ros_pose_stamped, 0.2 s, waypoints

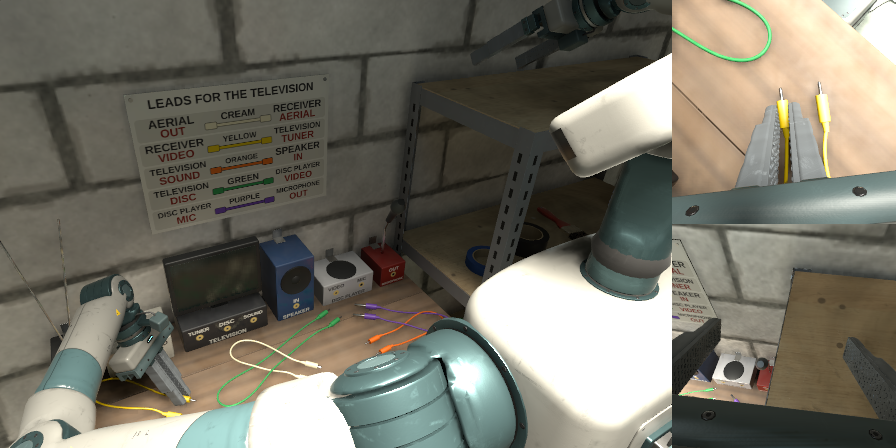R 551 -329 621, 79 14 -59, 7 -99 -14, 128. L 566 373 16, -25 -31 -92, -78 63 0, 11. Base. Camera -127 425 817, 74 -43 -52, -48 -87 3
right_pose: {position: {x: 0.5512, y: -0.3291, z: 0.6214}, orientation: {x: -0.892, y: -0.002, z: -0.445, w: 0.080}}
right_gripper: {position: 0.1280}
left_pose: {position: {x: 0.5659, y: 0.3731, z: 0.0158}, orientation: {x: 0.420, y: -0.884, z: 0.088, w: 0.184}}
left_gripper: {position: 0.0106}
base: {forward: 0.0000, left: 0.0000, turn_left: 0.000}

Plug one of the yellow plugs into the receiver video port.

right_pose: {position: {x: 0.5515, y: -0.3289, z: 0.6213}, orientation: {x: -0.892, y: -0.002, z: -0.445, w: 0.080}}
left_pose: {position: {x: 0.5657, y: 0.3739, z: 0.0259}, orientation: {x: 0.422, y: -0.883, z: 0.088, w: 0.184}}
left_gripper: {position: 0.0000}
base: {forward: 0.0000, left: -0.0001, turn_left: 0.000}
